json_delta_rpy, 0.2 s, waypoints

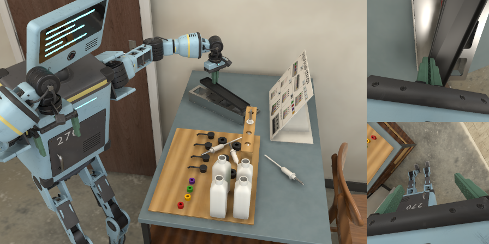R 318 -181 433, 0 0 -100, 0 -100 0, 110. L 114 815 103, 0 0 -100, -22 -98 0, 2. Base. Camera 1220 -583 1172, -56 58 -60, 74 67 -4

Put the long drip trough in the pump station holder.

{"right": {"position": {"x": 0.1, "y": 0.1, "z": -0.1}}, "left": {"position": {"x": -8.3, "y": 19.8, "z": -5.0}, "rotation": {"roll": 0.0, "pitch": 0.0, "yaw": 8.5}, "grip": 0.00}, "base": {"forward": 0.0, "left": 0.1, "turn_left": 0.0}}
